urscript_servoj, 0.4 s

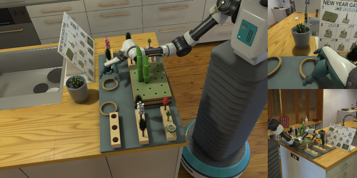R joints 31 20 74 13 -59 52, 640 -397 67, 37 36 -86, 69 -72 0, 72, tips 15 -13 123, 15 106 124, 6 44 74, -10 41 66, -21 40 60. Torso joints 448. Base. Camera 987 550 1054, -32 -60 -74, -85 52 -6
servoj([0.5417, 0.3549, 1.2974, 0.2207, -1.0384, 0.9092])
rq_move(63)
set_thumb([0.015, -0.013, 0.123])
set_index([0.015, 0.106, 0.124])
set_middle([0.006, 0.044, 0.074])
set_ring([-0.010, 0.041, 0.066])
set_little([-0.021, 0.040, 0.060])
set_torso([0.448])
set_base([0.000, 0.000, 0.0000])

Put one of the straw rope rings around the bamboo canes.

servoj([0.5424, 0.3480, 1.2821, 0.1999, -1.0257, 0.9258])
set_ring([-0.010, 0.040, 0.065])
set_little([-0.022, 0.040, 0.059])
set_base([0.000, 0.000, -0.0001])
